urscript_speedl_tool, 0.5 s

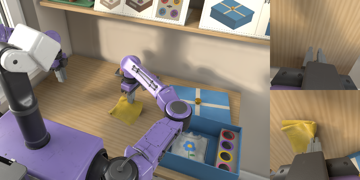R -12 792 874, 0 100 0, 55 0 84, 3. L -355 729 964, 8 100 -3, -37 0 -93, 16. Base. Camera 841, 1 64 77, 100 -1 0

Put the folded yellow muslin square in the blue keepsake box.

speedl(in_tool([-0.005, -0.044, -0.100, 0.01, 0.00, 0.19]), a=5) # right
rq_move(245) # right
speedl(in_tool([0.000, 0.000, 0.000, 0.00, 0.00, 0.00]), a=5) # left
rq_move(212) # left
set_base([0.000, 0.000, 0.000])
